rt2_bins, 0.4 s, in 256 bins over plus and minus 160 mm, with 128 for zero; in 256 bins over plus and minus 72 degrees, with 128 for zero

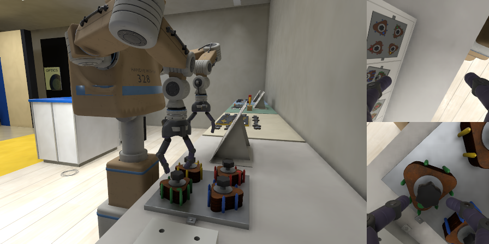R 293 -240 111, 0 0 -100, 69 72 0, 50, tips 0 -33 146, 0 33 146. L 277 184 135, 0 0 -100, -92 -40 0, 102, tips 0 60 146, 0 -59 147. Base. Camera 484 -810 352, -28 94 -17, 96 29 0

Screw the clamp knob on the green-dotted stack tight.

0 129 106 183 128 128 128 74 128 117 128 128 139 127 128 128 128 128 128 128 49 128 128 128 128 128 128 128 128 128
